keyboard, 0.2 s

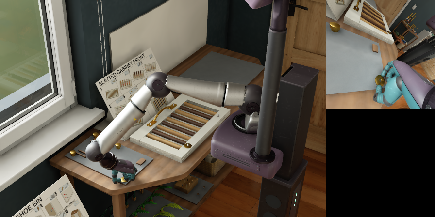R -170 1379 1545, 1 100 1, 90 -1 44, 16, tips 17 25 106, 17 68 107, 6 44 73, -10 40 65, -21 39 59. Base. Camera 1382, -1 55 83, 100 1 0

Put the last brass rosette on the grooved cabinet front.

> a1 r5 w1 x15 thumb 0 1 0 index 0 -2 0 middle 0 0 -1 little 1 0 -1
